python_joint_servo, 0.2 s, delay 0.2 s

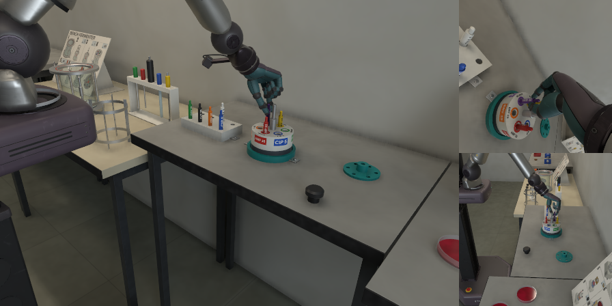R joints 27 39 4 103 8 -6 -42, 584 -225 117, 5 -36 -93, 100 5 4, 1, tips 15 35 124, 16 57 125, 6 45 65, -10 41 58, -22 41 52. Torso joints 753. Base. Camera -222 -680 422, 73 53 -43, 59 -80 2
arm.servo_j([0.463, 0.685, 0.074, 1.804, 0.141, -0.113, -0.739])
arm.gripper.move(0.001)
arm.move_thumb(0.015, 0.035, 0.124)
arm.move_index(0.016, 0.057, 0.125)
arm.move_middle(0.006, 0.045, 0.065)
arm.move_ring(-0.010, 0.041, 0.058)
arm.move_little(-0.022, 0.041, 0.052)
torso.move(0.753)
base.move(0.000, 0.000, 0.000)

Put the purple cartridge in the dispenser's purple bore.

arm.servo_j([0.482, 0.728, 0.097, 1.804, 0.163, -0.157, -0.774])
arm.gripper.move(0.000)
arm.move_thumb(0.017, 0.042, 0.122)
arm.move_index(0.017, 0.051, 0.123)
arm.move_ring(-0.011, 0.042, 0.058)
arm.move_little(-0.021, 0.040, 0.053)
